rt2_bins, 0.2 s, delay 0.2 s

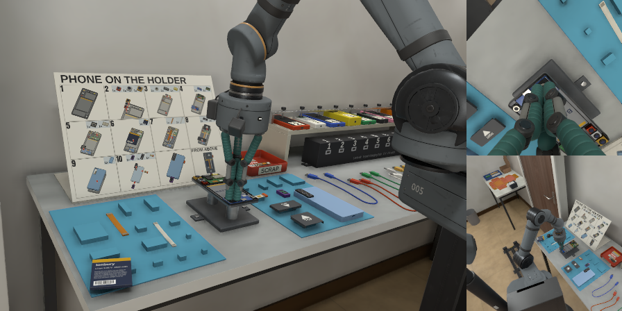R 375 -263 74, 2 -1 -100, 96 27 1, 2. Base. Camera 647 439 390, -34 -89 -30, -94 32 10

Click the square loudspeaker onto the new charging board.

0 128 129 141 128 128 128 203 128 128 128
